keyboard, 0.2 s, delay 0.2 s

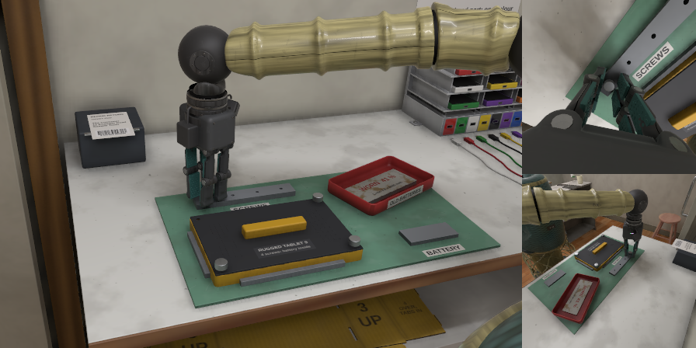R -69 478 830, 0 100 0, 69 0 -73, 23. Camera 513, 2 47 88, 100 -5 0

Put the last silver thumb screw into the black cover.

> x14
